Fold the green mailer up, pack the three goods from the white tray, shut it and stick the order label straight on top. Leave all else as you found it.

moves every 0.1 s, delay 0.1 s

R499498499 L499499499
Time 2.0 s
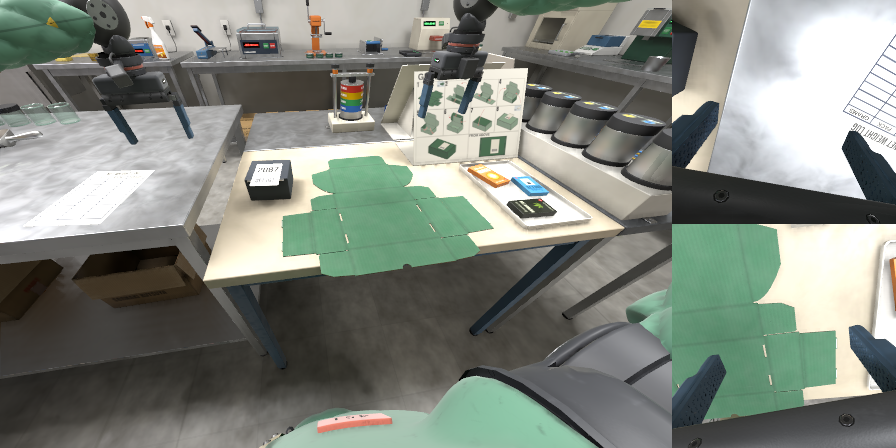C544 R565546406500600500596500527110e649477311 L393553383500600500404500473110e322515280

R500497499 L499497499
R500495498e495495506 L500495499e502498505
R500491498e495491506 L500491498e502494504
R499487499e495487507 L499487498e502491504
R499484499e495484507 L499485498e502488505
R499480499e495480507 L499482499e502484505
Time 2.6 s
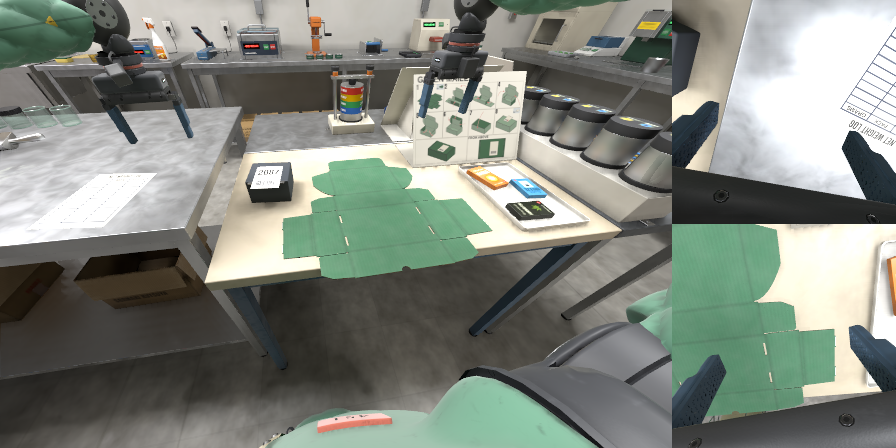C544 R565546406500600500596500527110e649477311 L393553383500600500404500473110e322515280

R500477498e495478506 L499478499e502481505
R500475498e494477506 L500475499e502481505
R499472498e494477506 L500472498e503480505
R499473499e494477506 L499474499e503480505
R500477499e494477507 L499477499e502481505
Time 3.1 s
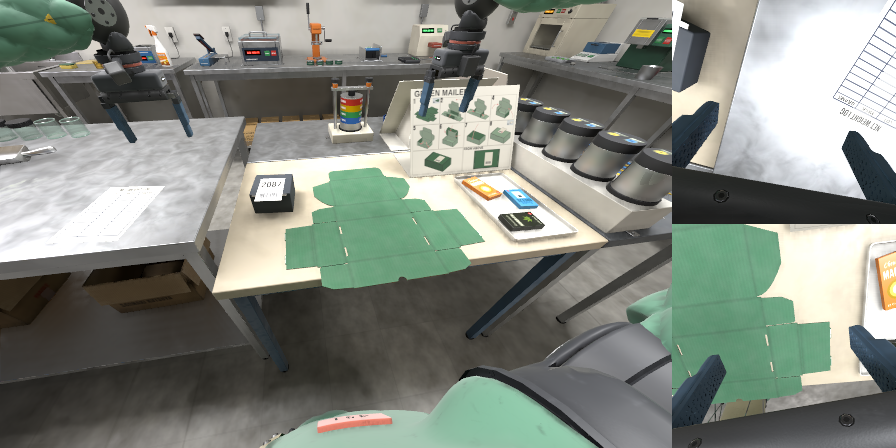C544 R565545406500600500596500527110e649476311 L393552383500600500404500473110e322514280

R500478498e494477507 L500479499e502482505
R499477498e494477507 L500477499e502481505
R499479498e494479507 L499479498e502482505
R499480499e494480507 L499481498e502483504
R500480499e494480507 L499481498e502484505
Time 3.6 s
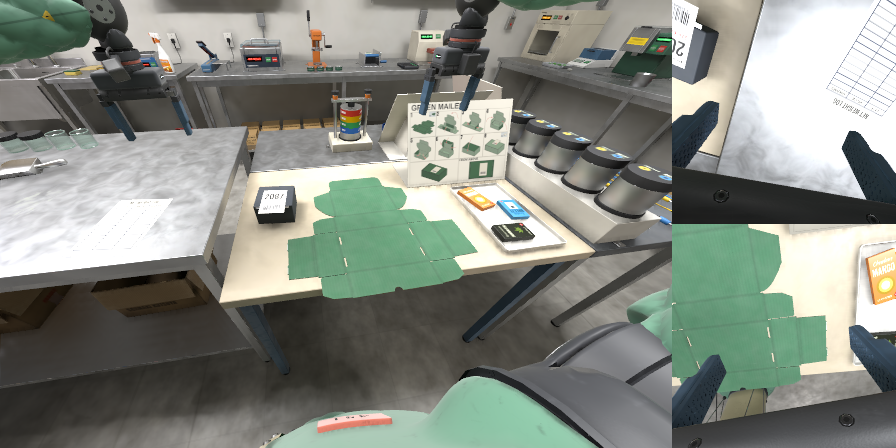C544 R565545405500600500596500527110e649476310 L393551383500600500404500473110e322514280

R500480498e495480507 L499480499e502484505
R499479498e495479507 L499480499e502483505
R499477498e494478507 L500478498e502482505
R499478499e494478507 L500478498e502482505
R500478499e494478507 L499478499e502481505
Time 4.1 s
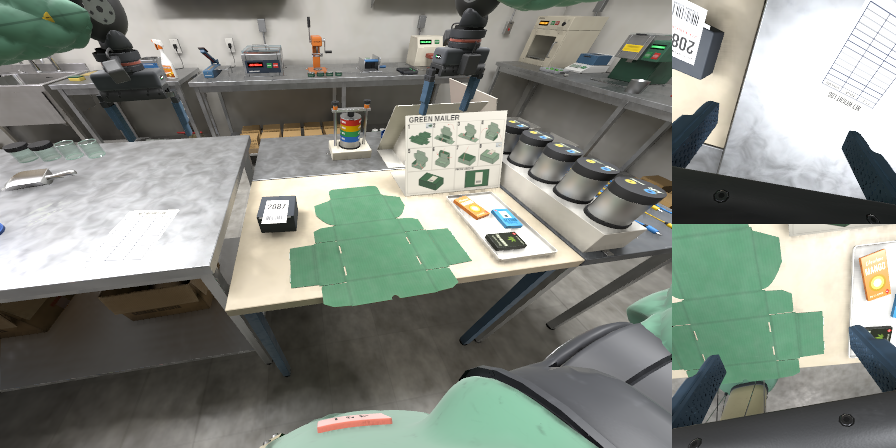C544 R565545405500600500596500527110e649476310 L393551383500600500404500473110e322514279

R500479498e494479507 L499480499e502482505
R499479498e494479507 L499480498e502483505
R499479498e494479508 L500480498e502483505
R499479498e494478508 L499479499e502482506
R500478498e494478508 L499478499e502482506
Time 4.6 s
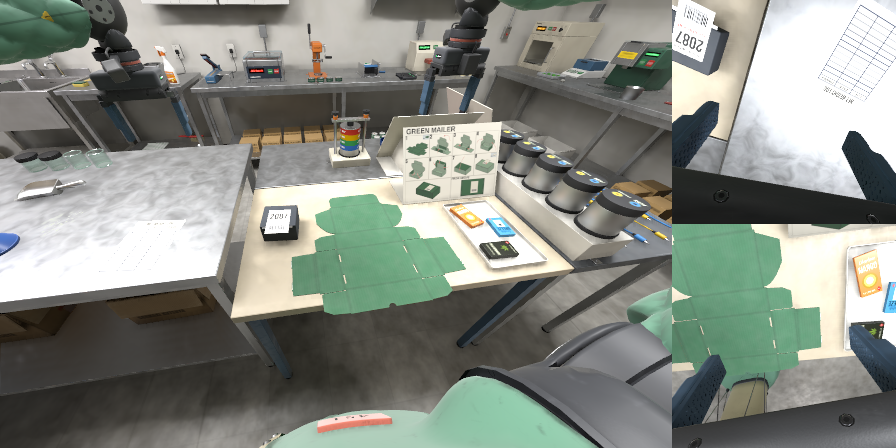C544 R565545405500600500596500527110e650476310 L393551382500600500404500473110e322514279

R500476499e494477507 L499477498e502481505
R499477499e494478508 L500478498e502481505
R499477498e493477508 L499478498e503481505
R499477498e493477507 L499478499e503481506
R499478498e494478507 L499479499e503482506
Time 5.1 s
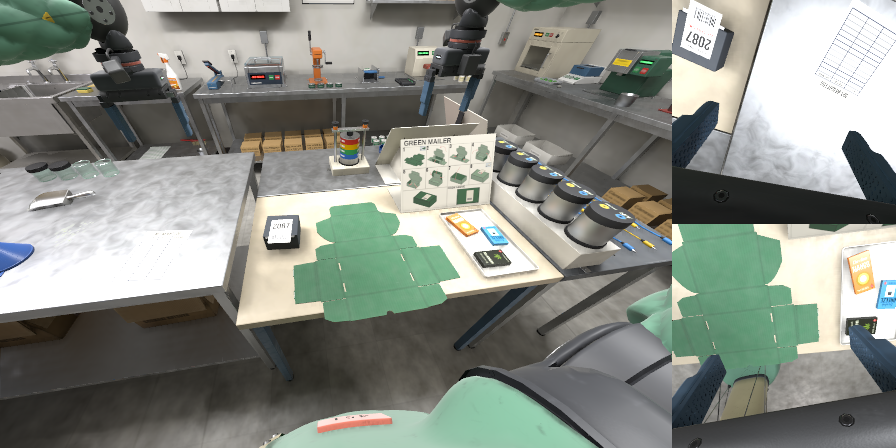C544 R565545405500600500596500527110e650476310 L393552382500600500404500473110e322514279

R499479498e494478508 L500479498e502482506
R500478498e494478508 L499478498e502482506
R500476498e493477507 L499476498e503481506
R499477498e493478508 L499478498e503482506
R499479498e493478508 L499480498e503482506
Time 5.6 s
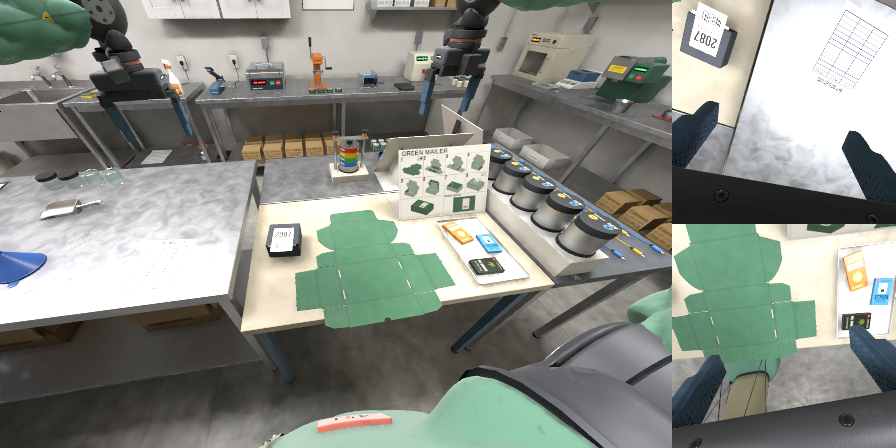C544 R566544405500600500596500527110e650476310 L393551382500600500404500473110e322514279

R499480499e493478508 L499480499e502482506
R499479499e494478508 L499479499e503482506
R500477498e494478508 L500478498e503482506
R500478498e494478508 L500479498e502482506
R499482498e494479509 L499482498e502483506
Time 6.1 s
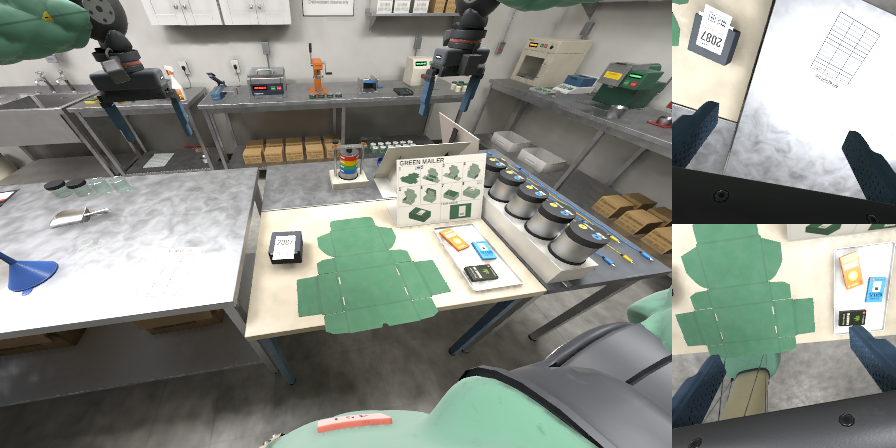C544 R566545405500600500596500527110e650476310 L393551382500600500404500473110e322514279

R499486498e493481509 L499486498e502486506
R499489498e493486508 L499490498e502491506
R499493498e493492508 L499494498e503497506
Re494497508
L499498499
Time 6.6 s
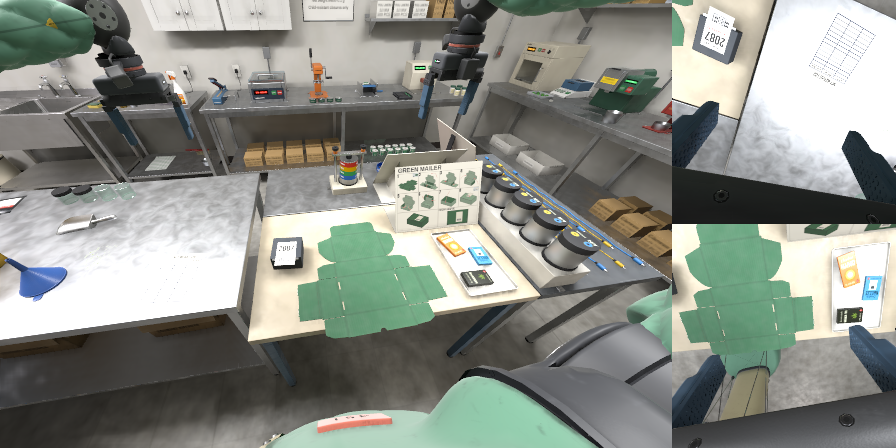C544 R566547405500600500596500527110e650477310 L393553382500600500404500473110e322515279

hold
hold
hold
B499498500
B496492501
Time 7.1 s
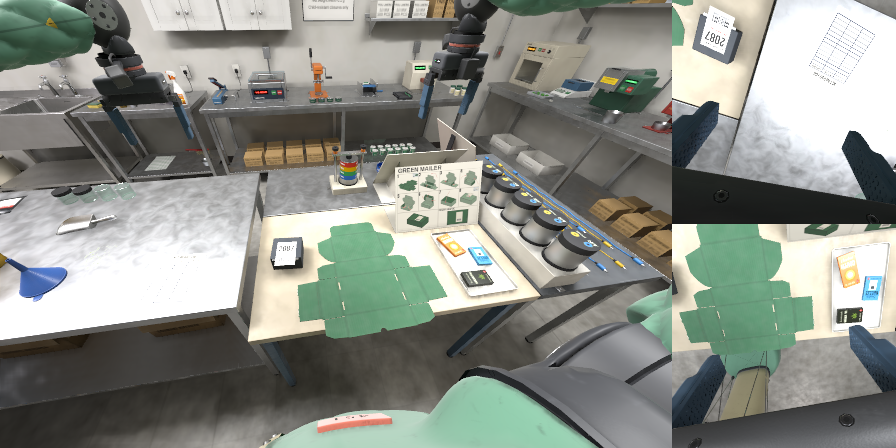C544 R566547405500600500596500527110e650477310 L393553382500600500404500473110e322515279

B492485503
B488479504
B484472504
B481466505
B478461507
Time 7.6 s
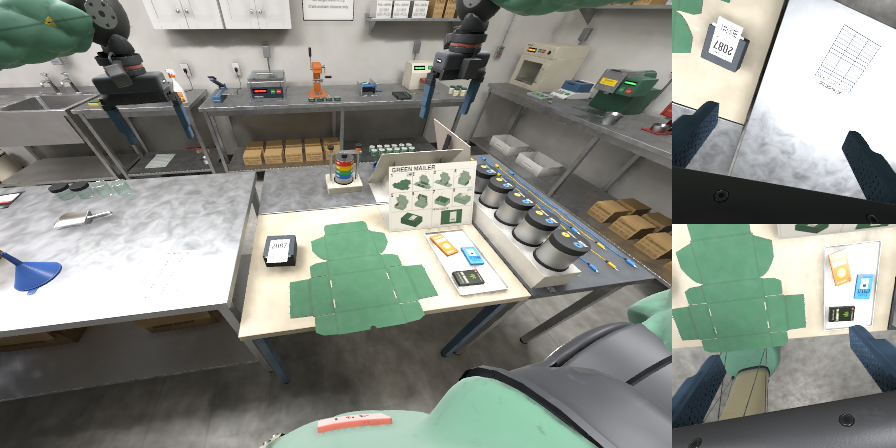C544 R566546404500600500596500527110e650477309 L394553382500600500404500473110e321515279

B475455508
B473451508
B471448508
B469445508
B469444509
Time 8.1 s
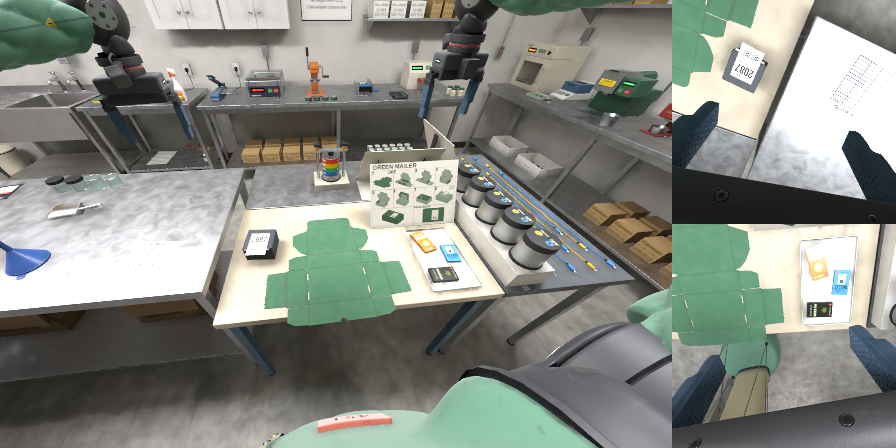C544 R566546405500600500596500527110e648477310 L394553382500600500404500473110e319515280

B469444509
B470445508
B470446508
B471448509
B473451508
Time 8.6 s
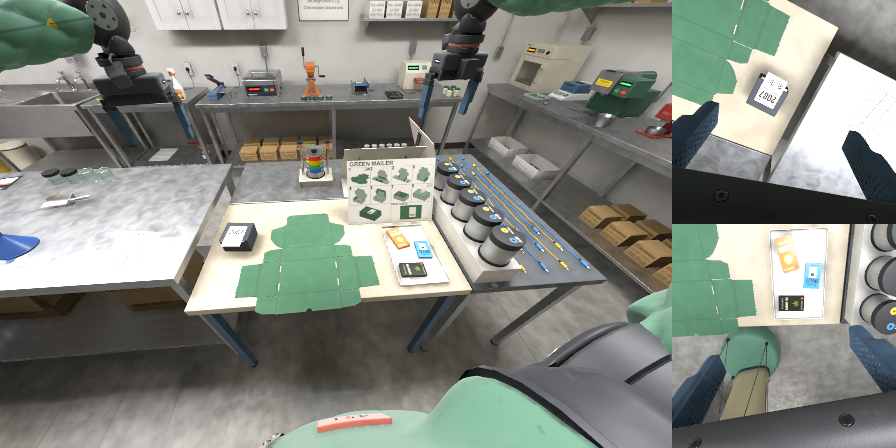C544 R565547405500600500596500527110e646477311 L393553383500600500404500473110e318515280

B476456507
B478460506
B481467505
B484472505
B488478504
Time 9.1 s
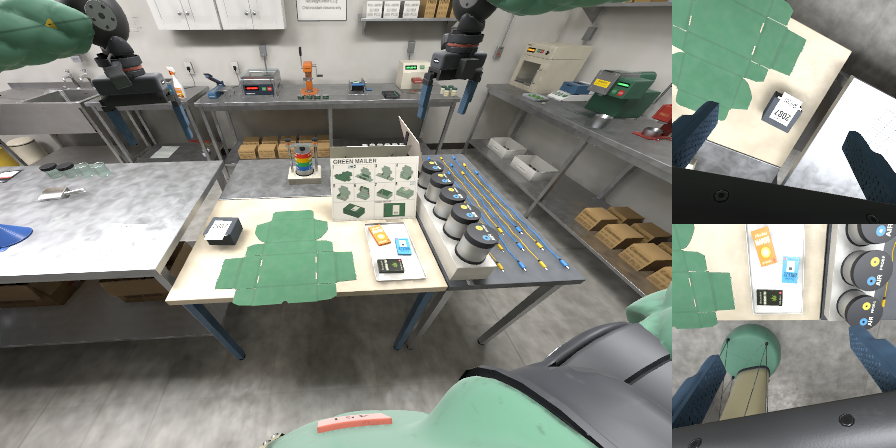C544 R565547405500600500596500527110e647477311 L393553383500600500404500473110e319515280

B492485502
B496492501
hold
hold
hold
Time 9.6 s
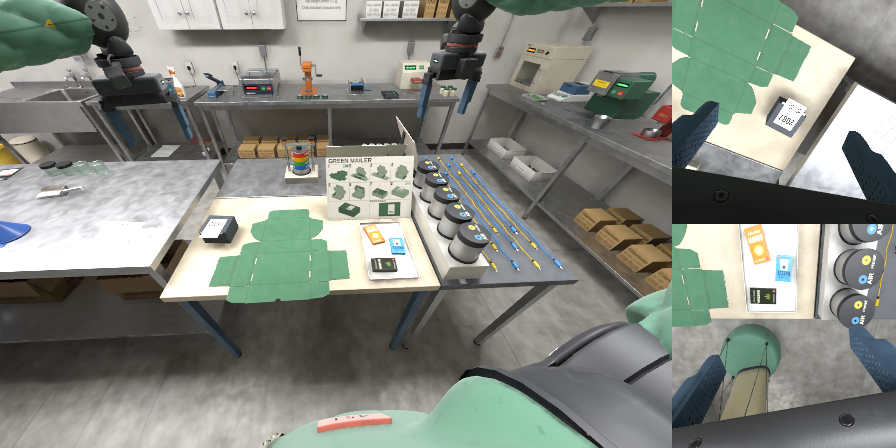C544 R564547405500600500596500527110e648476311 L392553383500600500404500473110e321515279

hold
hold
hold
hold
hold
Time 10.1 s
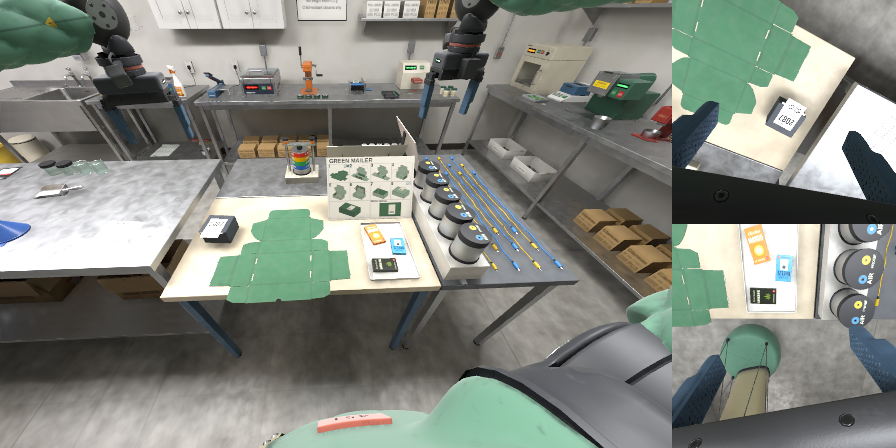C544 R566546405500600500596500527110e650477310 L393553382500600500404500473110e321515279

hold
hold
R500498498
R503499497
R506500497500501501500
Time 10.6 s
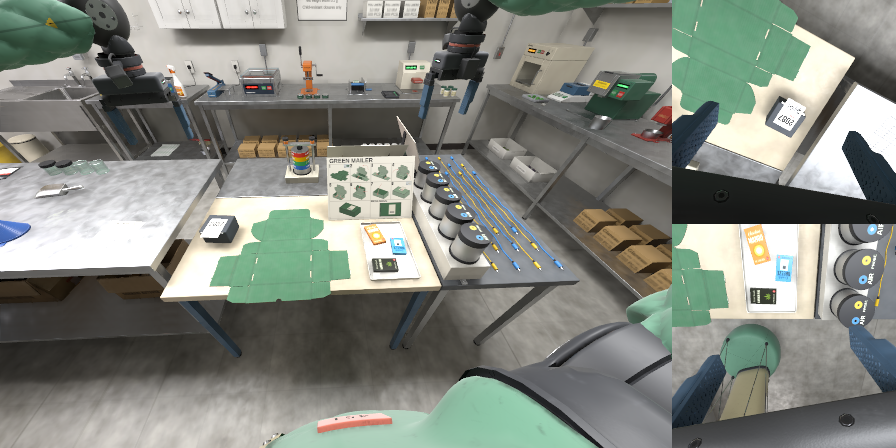C544 R566547405500600500596500527110e650477310 L393553382500600500404500473110e322515279

R510502498500503501500
R514504498500504502500
R517505497501504502500e506508499
R520507496501504503500e508509496
R522509495500505503500
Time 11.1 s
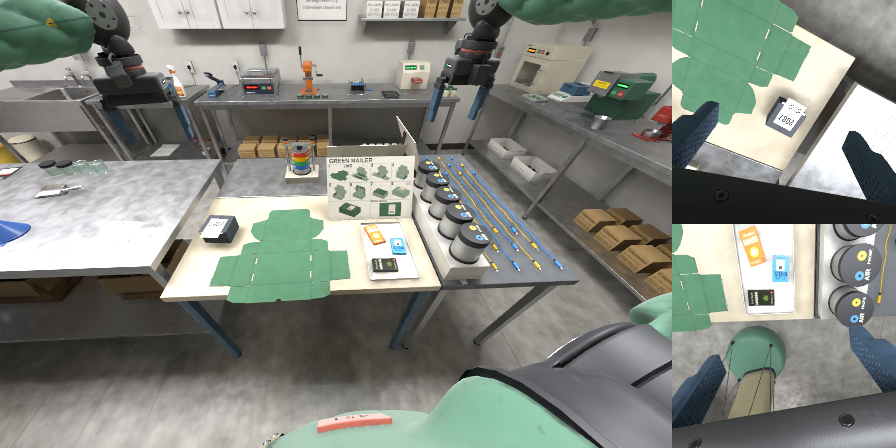C544 R573549405497600500598503522110e655482307 L393553382500600500404500473110e322515279

R524512495500506504500
R525515495500507504500e515520494
R525518494499507504500e514520494
R524521493499507505500e515525494
R522524492499507506500e516528492
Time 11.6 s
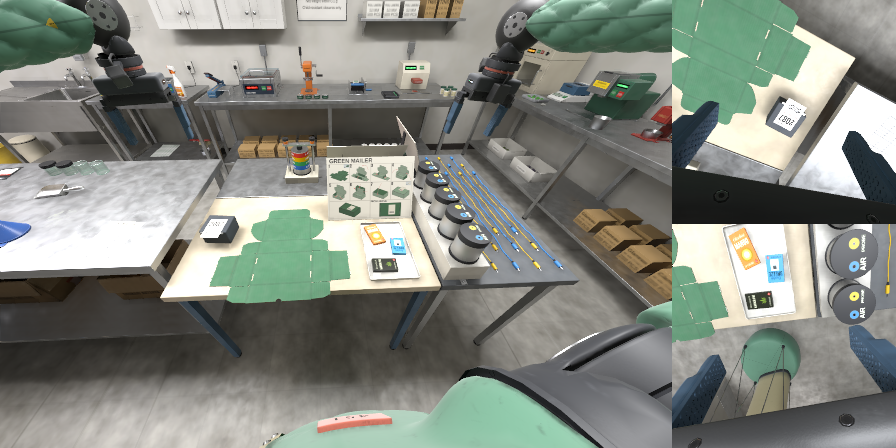C544 R586559403488599500599512510110e666494300 L393553382500600500404500473110e321515279

R520527492499507506500
R516529492498506506500
R513533491498506506500
R510536490497507506500e511535497
R507540490496507506500e508532499
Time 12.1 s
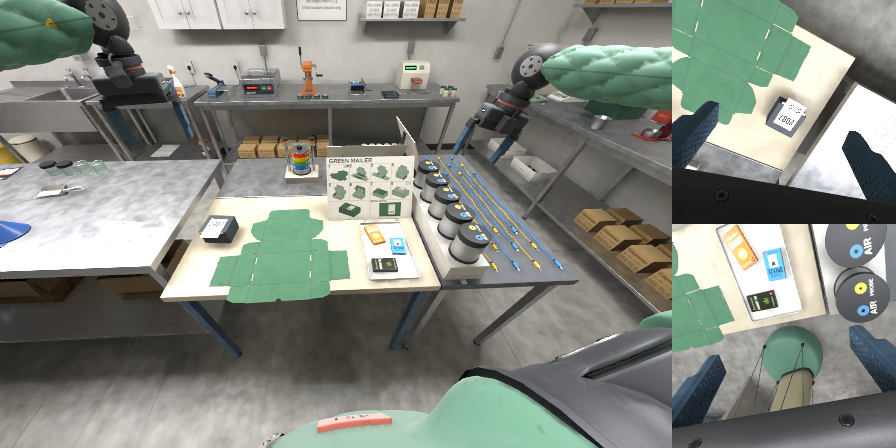C544 R595576399476597500597524497110e677516293 L393553383500600500404500473110e321515279

R503542490496507506500e506533501
R499544490495507505500e506543503 L499499498
R495546490494507504500e504552507
R490549490493507504500e502563511
R485550491493507503500e499574513
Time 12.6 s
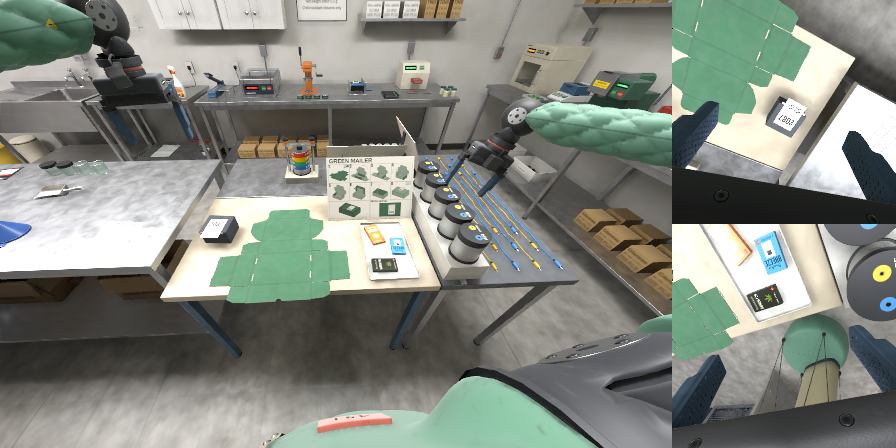C544 R595601396466594494593532481110e680534292 L393553383500600500404500473110e321515279

R481547492493506502500e496575515
R477545491493505502500e492570516
R472541492493504502500e489564518
R471537492493504501500e486555520
R470532492494503500500e485547520
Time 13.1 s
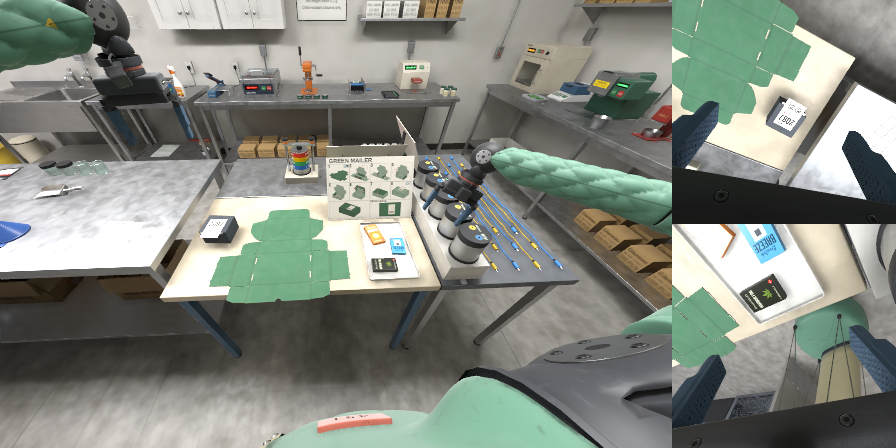C544 R583626392461591485589532467110e679562297 L393553382500600500404500473110e321515279

R471529492495502500500e484540520
R471526493496501500500e484537519
R473522494496501500500e484533518
R475518493496500500500e484530517
R479514494497500500500e486524515
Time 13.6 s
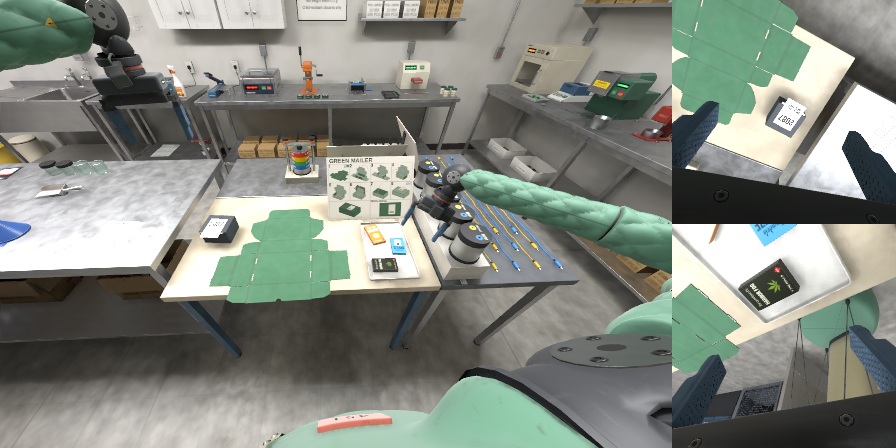C544 R568642389460589477588529461110e673579305 L393553382500600500404500473110e321515279

R482511495e487521513
R486507496499500500500e489516511
R489505496e490514510
R494502498e493509508
R498500498500500500500e494508506
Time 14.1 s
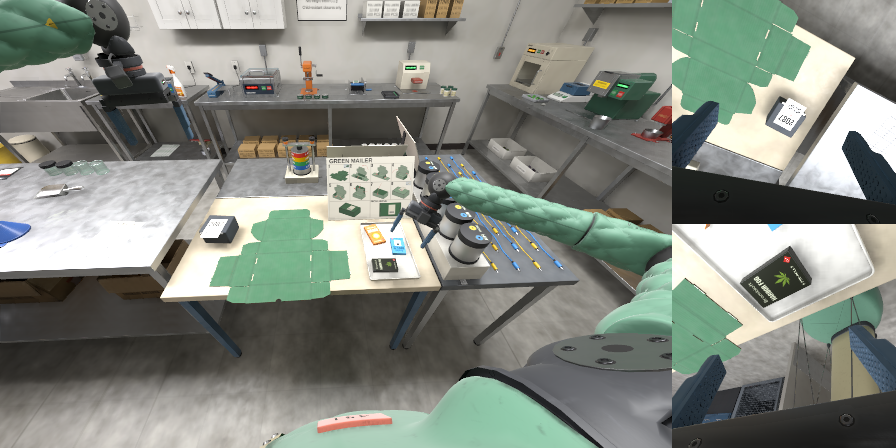C544 R560647388461588474588528461110e668586310 L393553382500600500404500473110e321515279

hold
hold
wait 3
R499497498
R499496497
hold
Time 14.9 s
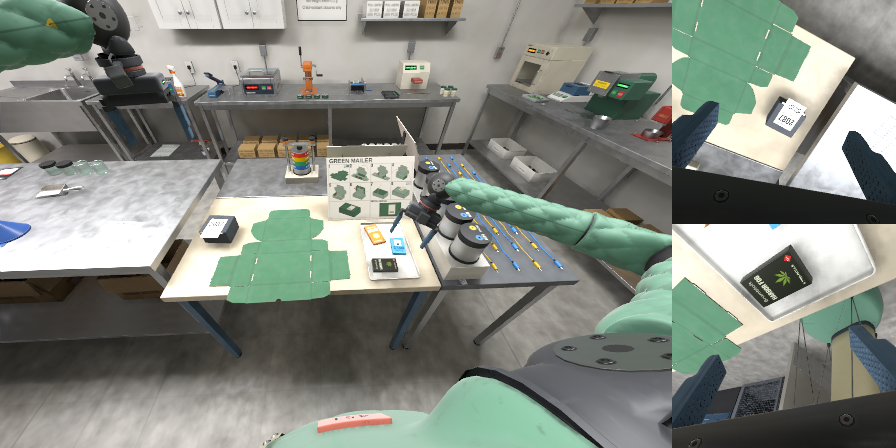C544 R560647387460588474588528461110e668586310 L393553382500600500404500473110e321515279

hold
R500499499
R498499498500500499496 L501499499500500499500
R483502491500498498500 L522506503500501489500
R463506482501495497492 L549514509500501477500
R452509478502493496500 L563515513499499470500e507531525
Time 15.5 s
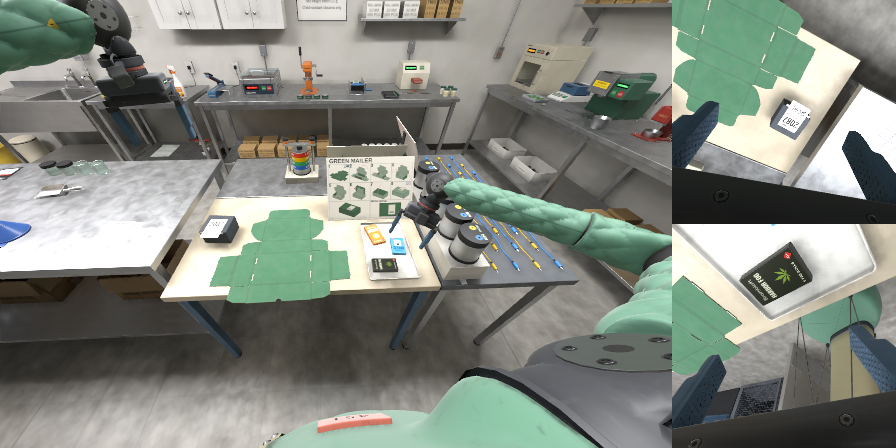C544 R557648386462589474588527462110e667588311 L397554383506600500404506474110e321517280

R449509477502493496488 L569510515499497466500e508533525
R450508476501494496500 L570502517499494464500e509540526
R452508476501494496496 L568495519498491463500e509543524
R451507476502493496500 L565489525496486462500e511546524
R450508475502493496496 L561484532494482460500e513550524
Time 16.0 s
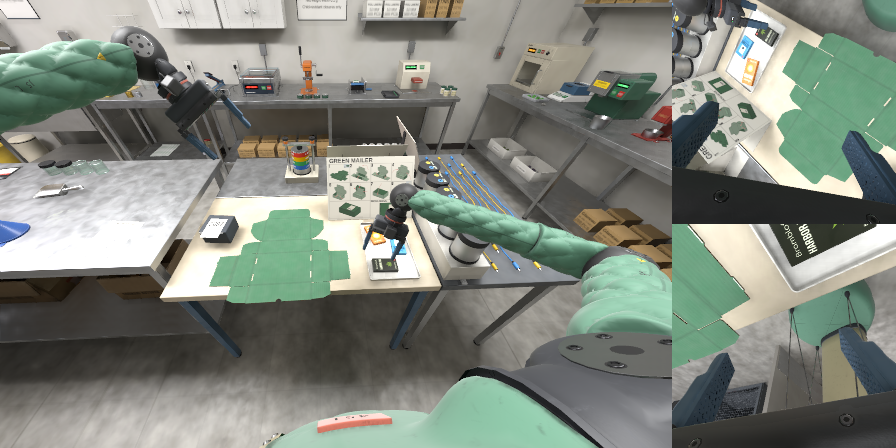C544 R531653374472592472594520473094e653604322 L434558392562578500427559466110e325535291

R450508476502493496500 L551483542492477460500e515551523
R451509477502493496496 L538484550489473462500e517549522
R451509477502494496500 L523492555486469465500e516542518
R451508477502494496496 L510501559484467469500e515529516
R451507477503493497500 L498514558482466474500e512511513
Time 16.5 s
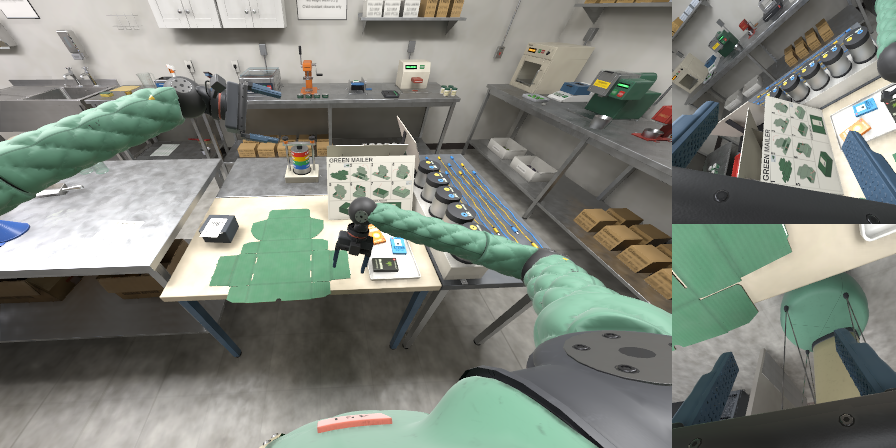C544 R504659362483595472598513486086e631620334 L458552417593525529500576435110e332556300

R452509476503493497496 L490528556479465477500e512488515
R454507478502494497500 L486536547479468482500e512464517
R458507480502495497500 L484541536480473488500
R460507481502494497496 L482545528479475491500
R459507481502494497500 L482551521478476493500
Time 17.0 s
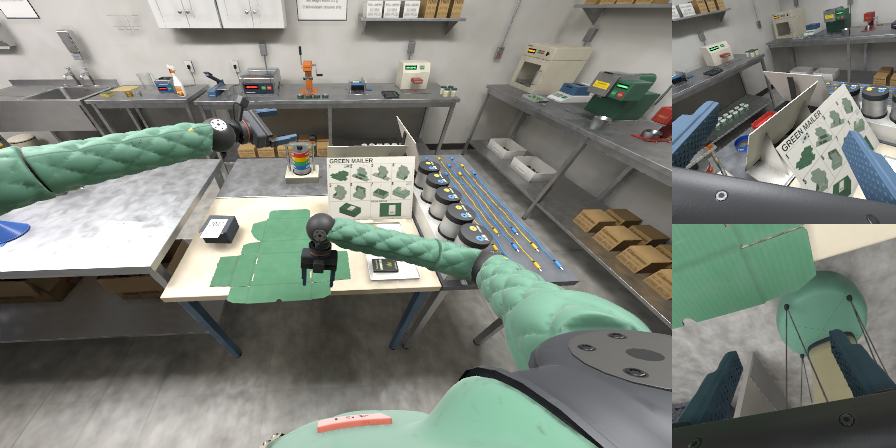C544 R479664350493596475600507499078e606632343 L454568444569513571563538432110e337544307

R456507479503494497496e448508516 L481557516477476495500
R454508478503494497500e448494524 L481561508476478497500
R456507480503494497500e449493521 L482566501474479499500
R474503488e468498510 L483567492473480500500
R493500495500499500500 L486563486474482501500
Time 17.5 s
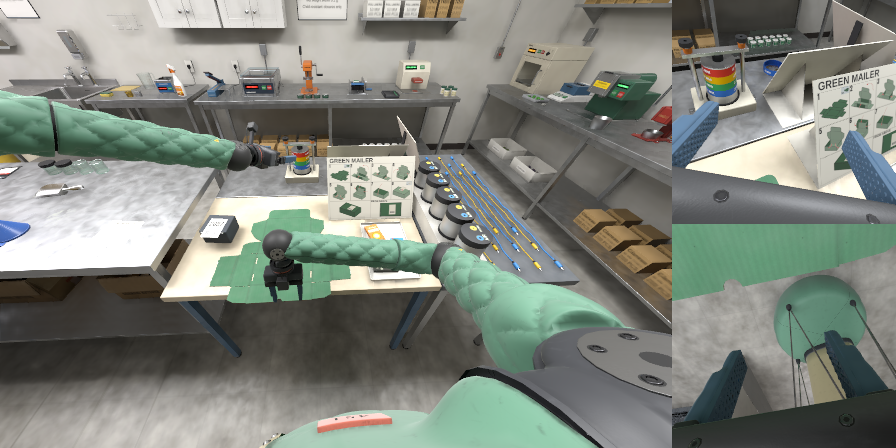C544 R456669340502598479599501510070e579633352 L445600451540541582589505454110e357513318

L491547484479486502500
R502498499 L495533485484490502500e547484520
L495528485487492502500e526502515
L494530485487493502500e518511514
L494530482486494501500e515512513
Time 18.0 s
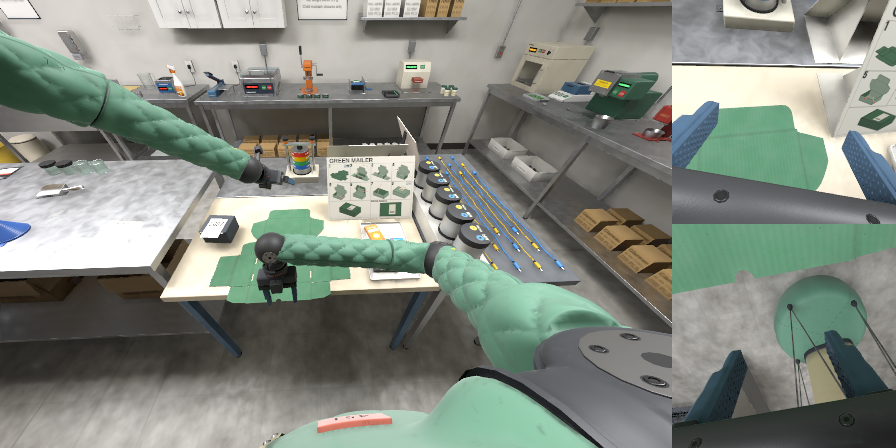C544 R453669339502598479599501511070e576633352 L440625444521569570597494476110e378499327

L497527480487494501500e515511512
L499527478487494501500e517510512
L500528477486495502500e515513512
L501532470482494502500e500527510
L502539458477493503500e479549506
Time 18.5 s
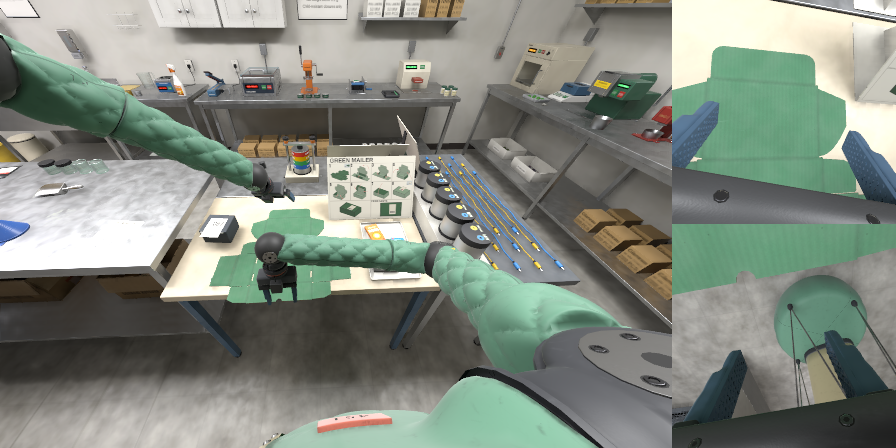C544 R453669339502598479599501511070e577633352 L439641435513584552599492489110e381504330

L502542448473493503500e462571501
L503540442470494503500e461583498
L504535438469495503500e469583496
L506529434468496503500e485568499
L506518449475497503500e500540503
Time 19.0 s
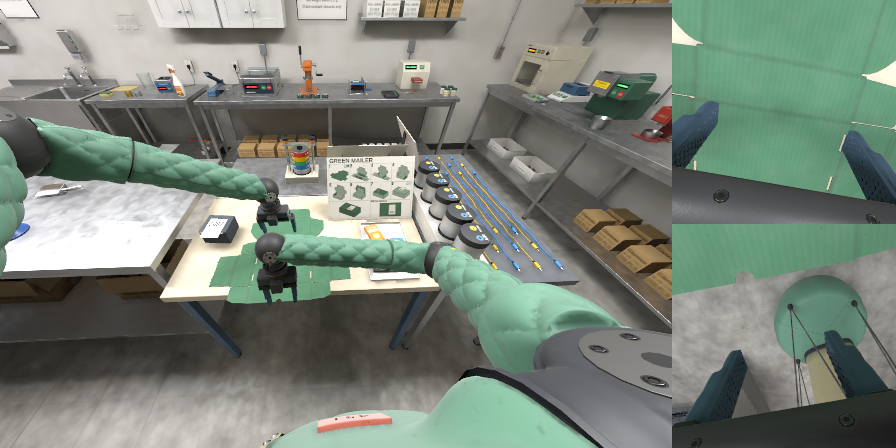C544 R453669339502598479599501511070e577633352 L441662407503600505600496503110e365535329

L505507473487499502500e506521505
Le506509504
hold
hold
hold
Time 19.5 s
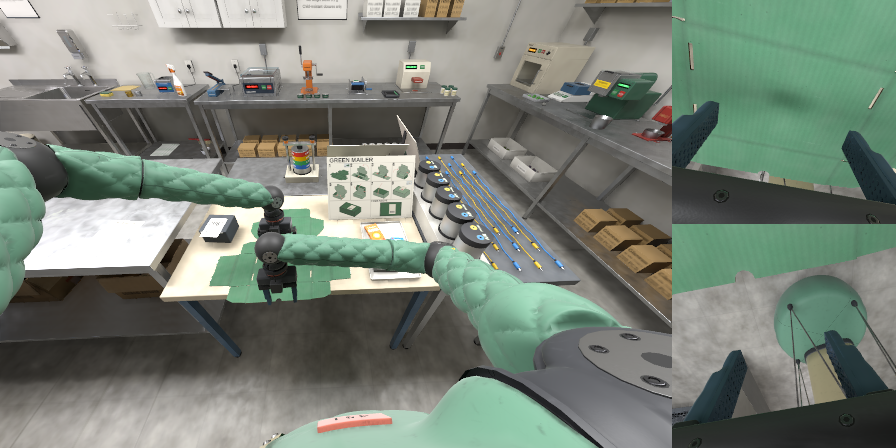C544 R453668339502598479599501511070e576633352 L442667394501599483600500506110e364543329

hold
R500500499 L500498499
L500497499
hold
hold
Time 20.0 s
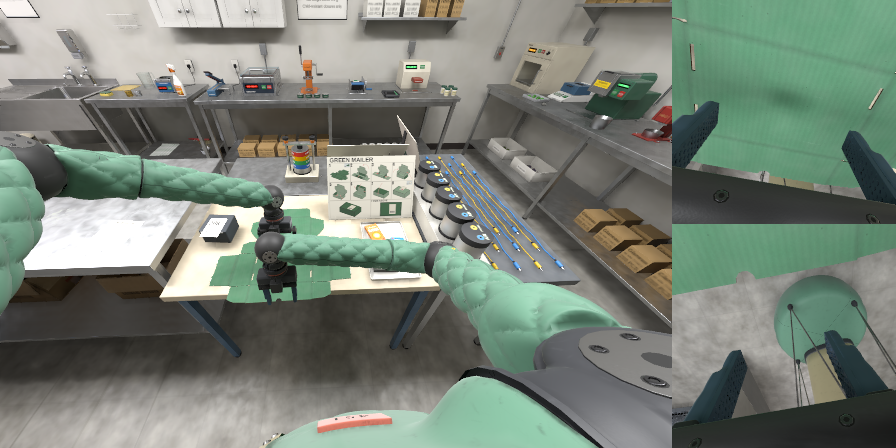C544 R453668339502598479599501511070e577633352 L442666394501599483600500506110e365543329

hold
R496509502 L501520498
R491520504e495503498 L501540498e512535508
R488525505e489505496 L501542498e513535508
R488524506 L500533500500499500500e513529507
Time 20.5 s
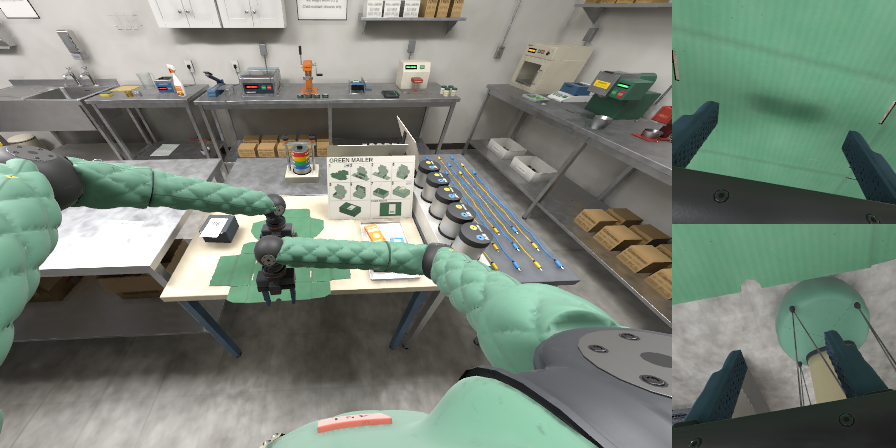C544 R451675340502598479599501511070e575634352 L442678394501598483600500506110e366549331

R489525505 L500525498
R490522504501500501500 L501518498
R493513502 L501509498
hold
hold
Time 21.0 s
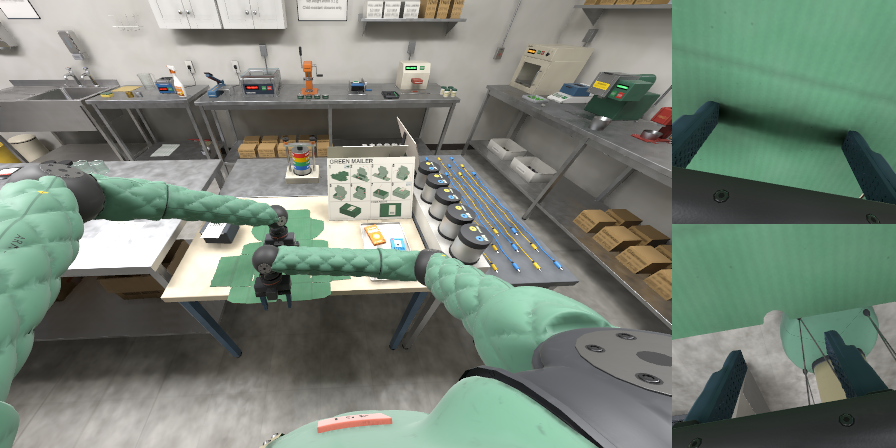C544 R446687343501598479599501511070e571638350 L442688394501599483600500507110e369558333

R501499500
hold
hold
hold
R501498500
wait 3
R500506501512503500500 L500507498
R500514503524505501500
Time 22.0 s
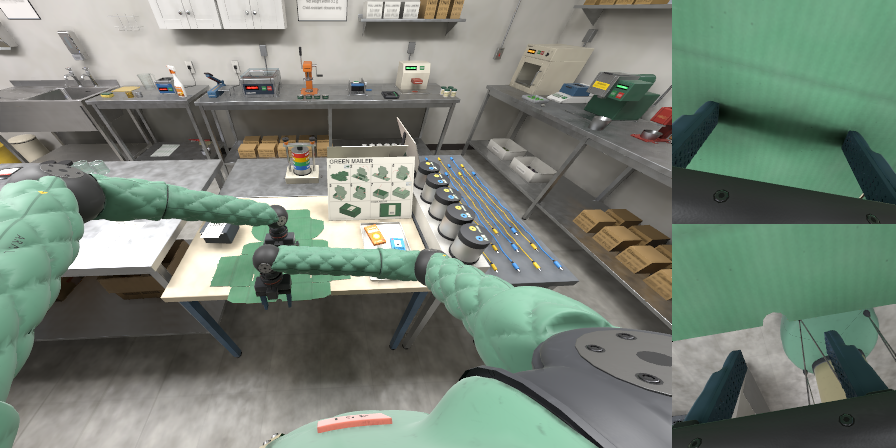C544 R446686344501598479599501511070e571638350 L442688394501598483600500507110e369558333

R500516504530504502500
R500513507531501502500
R499509509531500502500e495499504
R499505510531500502500e493499505
R499498510526500502500e493498504
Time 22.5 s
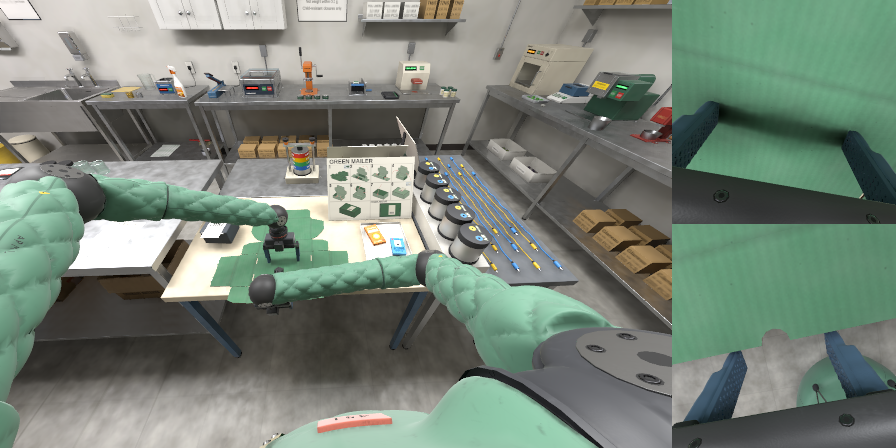C544 R445694347498595530600500506070e570638350 L442688395501598483600500507110e369558333

R500490508519500502500e494496504
R500485507512500501500e496494506
R500482507506500500500 L500508498
R500480509
R500479511499500500500
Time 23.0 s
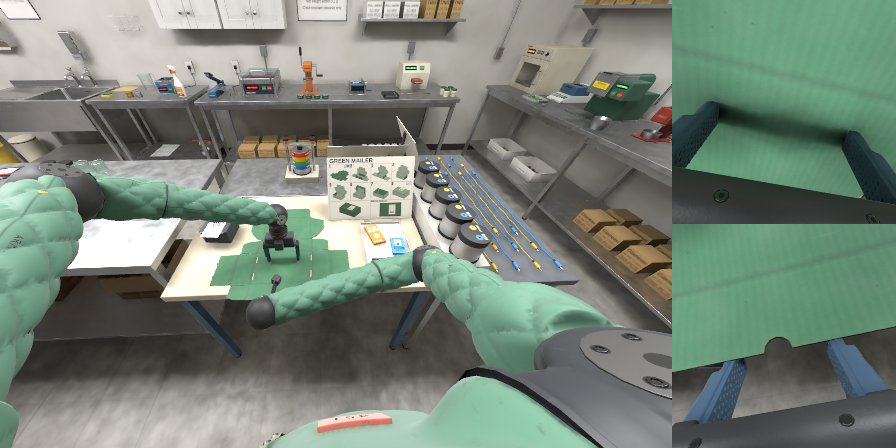C544 R445689351496582558600500506070e568636352 L442687395501599483600500507110e369558333

R499481513497500500500
R499483514496500500500e501488509
R500489509
hold
hold
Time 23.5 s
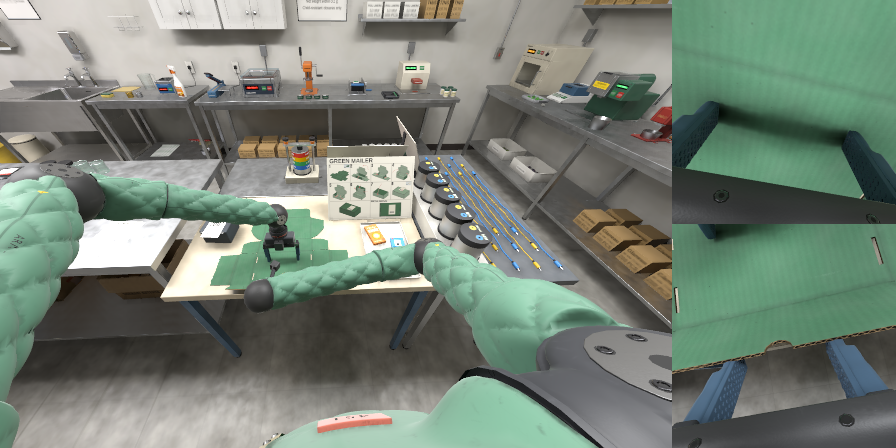C544 R445680356497584555600500506070e568632356 L442687395501599483600500507110e369558333

R500492511499500500500
R499485521497500500500
R499486527494500500500
R498490528492500499500e502488508
R498496531491500499500e501488508
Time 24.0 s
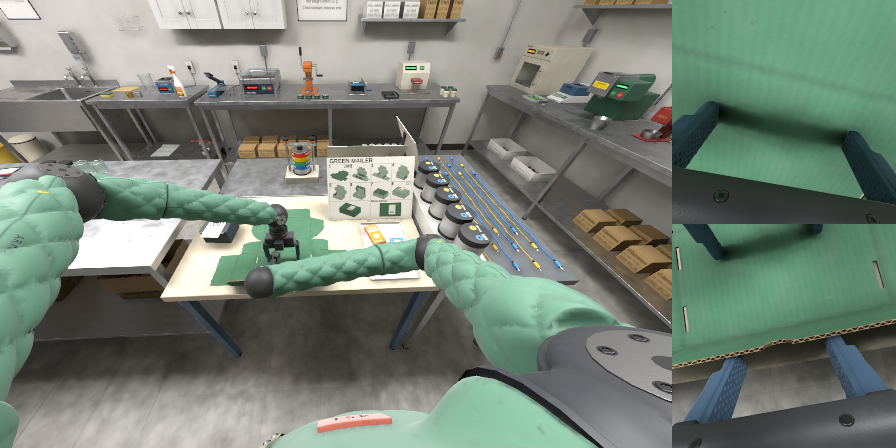C544 R444676363497586551600500507070e570629357 L442687395501599483600500507110e369558333

R498502531491500500500e501492506
R499511526491500500500e500498502
R499515523491500500500e498500500
R499517517492500500500e497502499
R500517513493500500500
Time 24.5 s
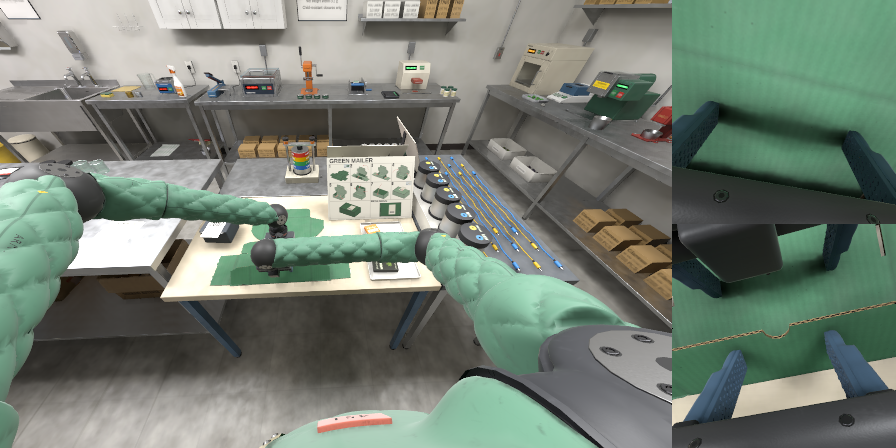C544 R443679377498593536600500507070e570626360 L442687395501599483600500507110e369558333

R500520511494500500500
R500519509495500500500
R500519508496500500500
R501517507498500500500
R501510505
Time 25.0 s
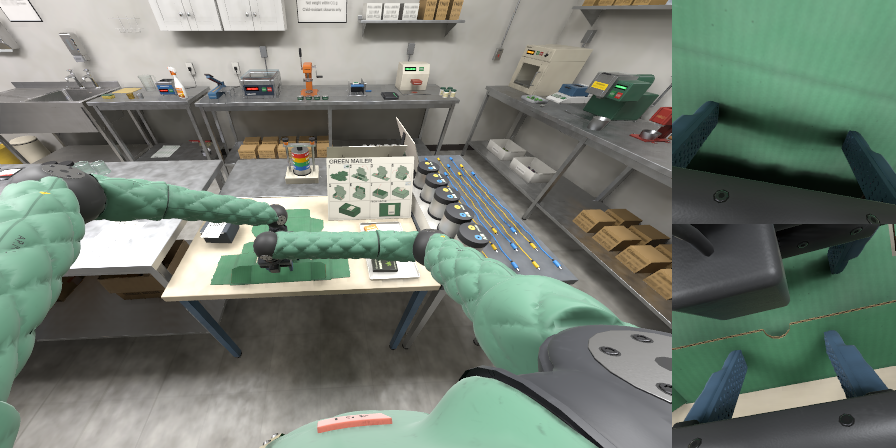C544 R442682381498596527600500507070e569626361 L441688397501599484600500507110e368559334

R501499499
R501487492498500500500
R502479484496500500500
R502480477494500500500e499497502
R502485473493500500500e498499500
